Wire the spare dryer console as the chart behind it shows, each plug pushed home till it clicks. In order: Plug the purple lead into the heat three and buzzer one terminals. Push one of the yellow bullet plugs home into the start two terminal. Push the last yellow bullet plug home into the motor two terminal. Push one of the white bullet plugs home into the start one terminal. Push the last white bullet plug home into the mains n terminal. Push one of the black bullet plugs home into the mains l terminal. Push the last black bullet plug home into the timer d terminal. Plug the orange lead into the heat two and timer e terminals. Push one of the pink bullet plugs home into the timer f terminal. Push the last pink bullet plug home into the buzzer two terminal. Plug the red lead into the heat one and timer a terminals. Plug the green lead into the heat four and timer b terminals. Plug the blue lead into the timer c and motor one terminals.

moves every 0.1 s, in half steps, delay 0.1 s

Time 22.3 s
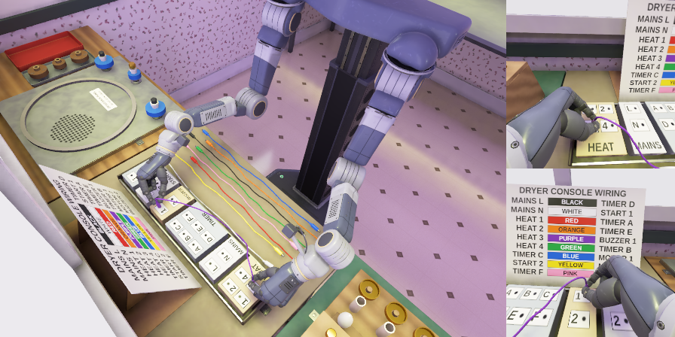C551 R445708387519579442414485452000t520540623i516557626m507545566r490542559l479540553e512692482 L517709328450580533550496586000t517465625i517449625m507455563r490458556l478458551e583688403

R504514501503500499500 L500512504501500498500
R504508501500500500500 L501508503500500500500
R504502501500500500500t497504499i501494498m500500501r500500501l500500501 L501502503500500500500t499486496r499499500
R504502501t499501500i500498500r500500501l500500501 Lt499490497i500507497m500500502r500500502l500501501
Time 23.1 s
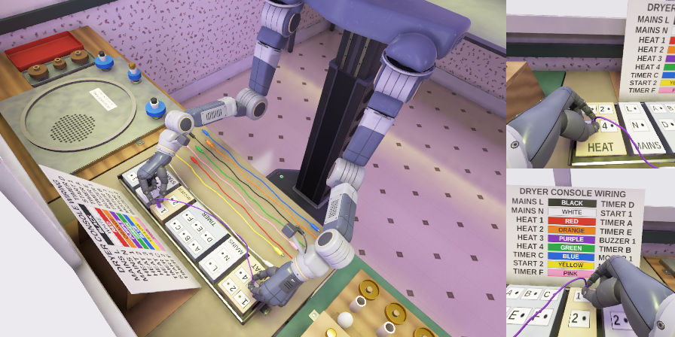C551 R445708388519579442414485452000t520538624i516559626m507545566r490541558l479541553e512692483 L517709329450580533550496586003t516467625i516443625m507456570r490459561l479460556e583689403

Ri499504500 Li500495500m499500502l500500502
R501498503t500497500 Li500499500
Rt498498500m500500502r500500502l500500502 Lt500499500i500501500m500500502
Rt497498501m500501503r500499504l500499504
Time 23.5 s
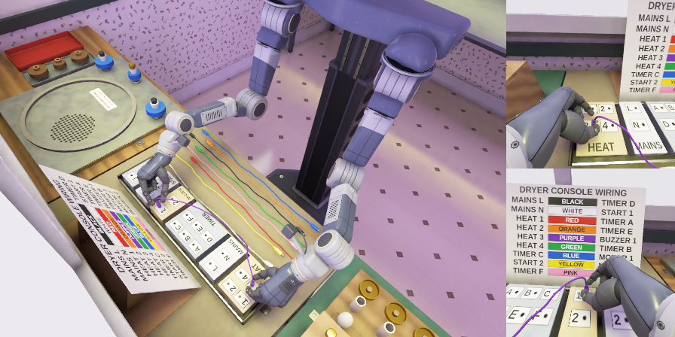C551 R445708387519579442414485452005t520534624i516563626m507545566r490541558l478540553e512692483 L517709328450580533550496586010t515470624i516436625m506456572r490460566l478461559e584689403

Rt497498501m500499506r500499504
Rt497498501r500499505l500500503 Lm500501501
Rr500499503l500500502
R501496503m499500502 L501496503
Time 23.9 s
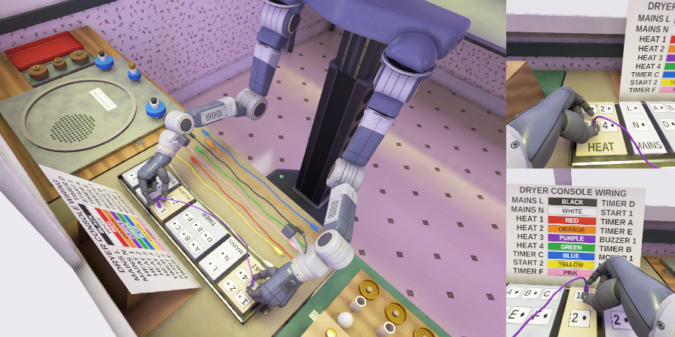C551 R445708387519579442414485452007t516531625i515563626m507544571r491540564l478540557e512692483 L517709328450580533550496586008t515469625i516436625m507456574r490460566l478461559e584689403

R501494503t499499500m499500502r499500502l501499502 L501494503
L502494501
R502496501m500500502 L500494500
hold
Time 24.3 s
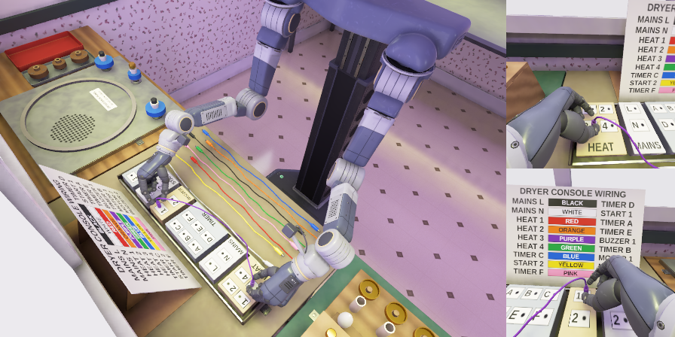C551 R445707388519579442414485452008t515530625i515563626m506543573r490540566l479539559e512692483 L517708328450580533550496586008t515469625i516436625m506457574r490460566l478461559e583689403

L501498503
R499498502
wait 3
R501498498t500506500i501493500
R500496494
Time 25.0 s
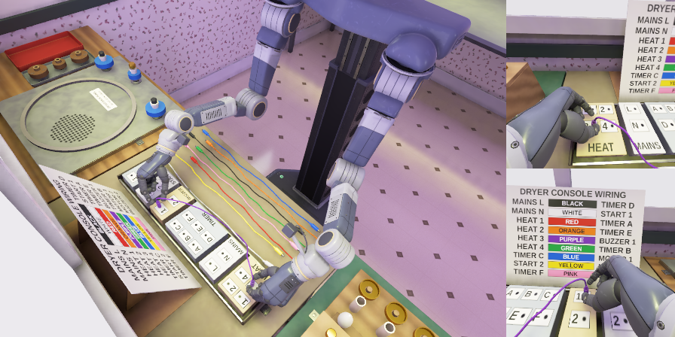C551 R445707387519579442414485452008t515530625i515563626m506544574r490540566l479539559e512692483 L517708328450580533550496586008t515469625i516436625m506457574r490460566l478461559e583689403

R500496496t500506500i501493500
Rt500504499i500493499
Rt500503499
Rt501507498i501494498m500500499r500500499l500500499
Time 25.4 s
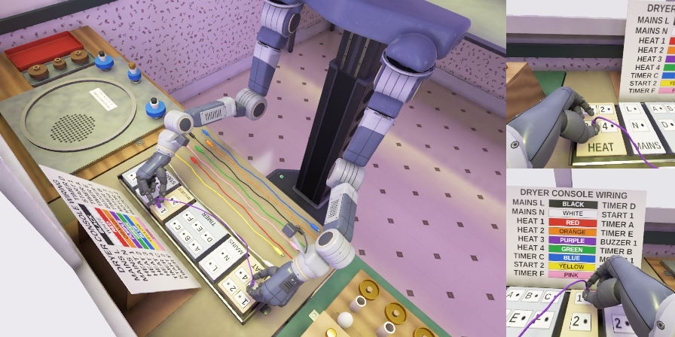C551 R445707386519579442414485452000t515535625i516556626m506544574r490540566l479539559e512692482 L517708328450580533550496586008t515469625i516436625m506457574r490460566l478461559e583689403

Rt501512496i502490496m500500497r500500497l500500498
R502502501t501513496i502489496l501500497
Rt501513496i502489496m500500497r500500497
Ri502488495m500500497r500500497l501501497
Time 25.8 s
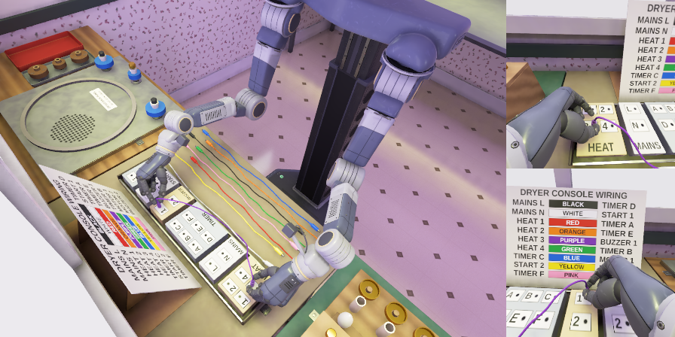C551 R445707386519579442414485452000t516537624i517554626m506544572r490540564l479539557e512692482 L517708328450580533550496586008t515469625i516436625m506457574r490460566l478461559e583689403

Rt500514496i502486495m500500497r500500497
Rt500515495i502485494m500500497r500500497l500500498
Rt501516494i503484493m500500497r500501497l500500498
R500502504t501516494m500500497l500500498
R502506505m500500497r500501497l500501498
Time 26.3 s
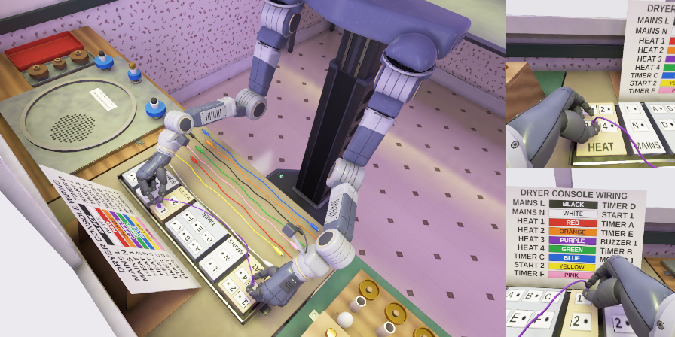C551 R445707386519579442414485452000t516538624i516554626m506544568r490540560l479540554e512692482 L517708328450580533550496586008t515469625i516436625m506457574r490460566l478461559e583689403

R502510505
R502516505m500500497r500501498l500501498
R504524506
R505530504
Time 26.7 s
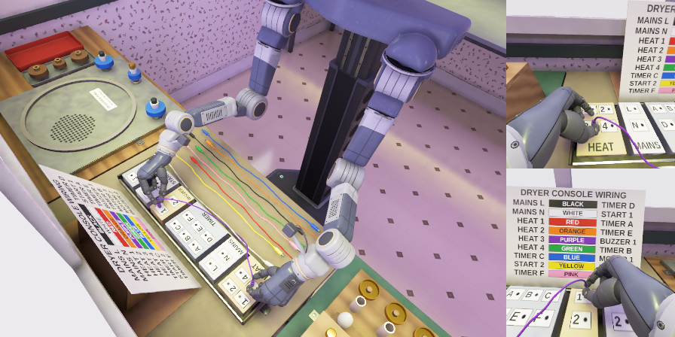C551 R445707387518579441414485452000t518539624i519555626m506544565r490541557l478541552e512692483 L518708328450580533550496586008t515469625i516436625m506457574r490460566l478461559e583689403

R505536504m500501499r500502499l500501500
R505538504
R504536506
hold
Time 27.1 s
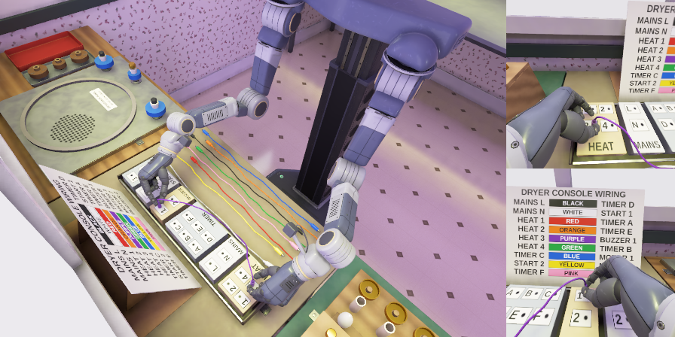C551 R446709387518578441414484452000t521540623i519556626m506545563r490542556l478542551e513693484 L518708329450580533550496586008t515469625i516436625m506457574r490460566l478461559e583689403

hold
hold
R504518501503500499500t496512496i500483494m500500501 Lt500502500i500499500
R501508503t495503499i499492497m500499505r500498503l500500502 L499498502
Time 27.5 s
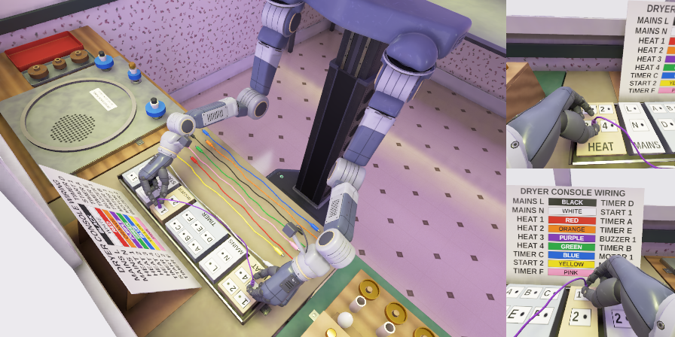C551 R445709387518578440414483452000t521540623i519556626m506545562r490543556l478542551e513693484 L518708329450580533550496586008t515469625i516436625m506457574r490460566l478461559e583689403

R501504503500500500500t495493501i498503499m500498508r500498507l501497505
R501502503t495490500i498509499m500500507r500498506l501496506 L501498503i499499500
Rt495489500i498510499m500500506l501498506
R501496503t496492500i497509500m500500505r500500502
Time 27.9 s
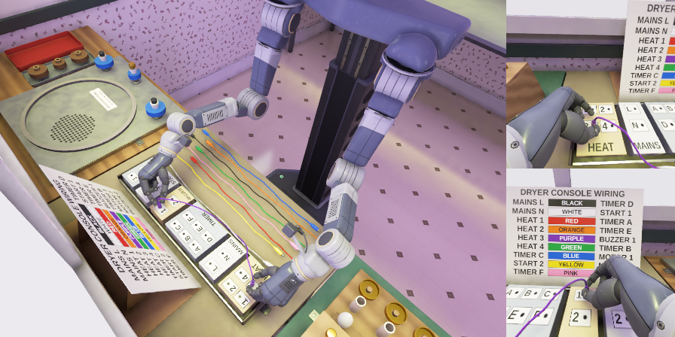C551 R445709388518578440414483453001t517535624i517559625m506543570r490541562l479539556e513693484 L517708328450580533550496586010t515471625i516436625m506457574r490460566l478461559e583689403

R500488506t499497500i498503500r500500502 L504492500
R499480513i499500500l500500501 L510486497
R495470524t501501500r500500502 L516478493
R492460531502500501500r500500502 L518468492498500499500
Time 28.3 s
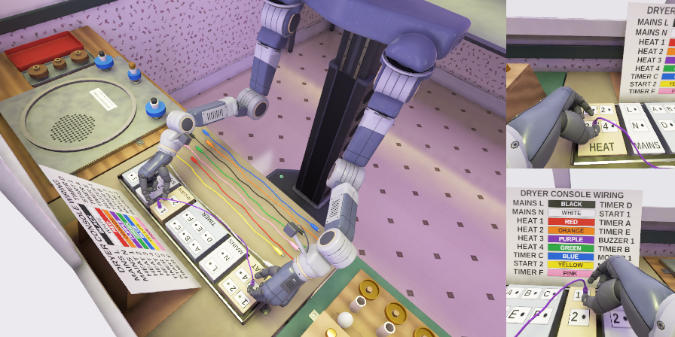C551 R445707389518578440414483453012t514528624i515566625m506543574r490540564l479539559e513693484 L518706328450580533550496587010t515471625i515435625m506457574r490460566l478461559e583689403

R494452532509500504500 L517460494493502491500
R497448533518498509500 L515458500488504482500
R500454539527498513500 L511458511484506476500
R501466546533500515500 L506462522481508471500
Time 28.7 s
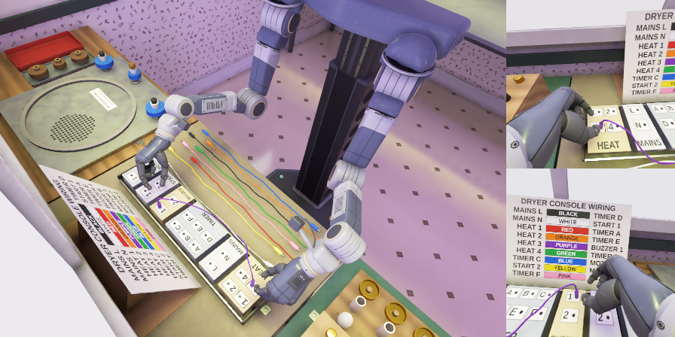C551 R444697396515583446414484451011t515528624i515566625m506543574r490540566l478539559e512693484 L522699326456585529551497586010t515471625i515435625m506457574r490460566l478461559e583687400

R501480550533500515500 L506474535480508470500
R502494555532498517500 L508488544480506470500
R501502556532498517500 L509500547480506470500
R501508556532498517500 L509506547480508470500
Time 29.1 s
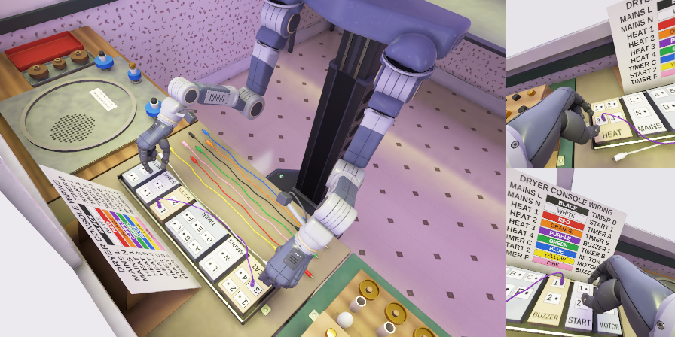C551 R443693407504595468416486447011t515528624i515566625m506543574r490540566l478539559e510692483 L525694333478596517555498584010t515471625i515435625m506457574r490460566l478461559e583687401

R501510556532498517500 L509510547478508470500
R502512555532498517500 L510512545477506471500
R502512555531498519500 L510514545479506472500
R502512555531496519500 L510516545479506472500
